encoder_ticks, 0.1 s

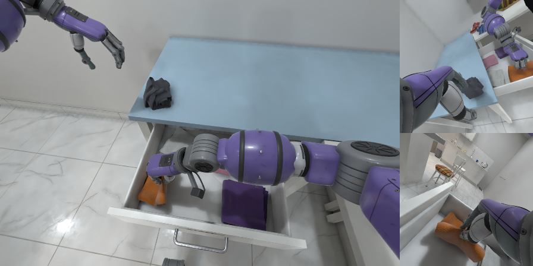R joints 86 17 -97 102 57 -35 -3, 338 158 753, 0 15 -99, -2 99 15, 2, tips 15 35 125, 23 52 126, 4 52 126, -13 47 122. L joints 102 52 -52 58 104 -93 -70, 571 351 987, 0 0 -100, -26 97 0, 60, tips 15 -9 124, 21 -84 125, 4 -84 125, -13 -85 122. Torso joints 398. Base. Head 9 54. Camera 169 11 1268, 58 9 -81, 15 -99 0
3024,2243,944,3204,2700,1645,2016,2,15,35,125,23,52,126,4,52,126,-13,47,122,3214,2643,1451,2705,3230,986,1255,60,15,-9,124,21,-84,125,4,-84,125,-13,-85,122,398,0,0,2048,2146,2666

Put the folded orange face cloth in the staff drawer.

3016,2253,936,3198,2703,1660,2000,0,19,71,108,18,31,116,5,40,120,-13,47,122,3214,2643,1451,2705,3230,986,1255,59,15,-9,124,21,-84,125,4,-84,125,-13,-84,122,398,0,0,2048,2146,2666
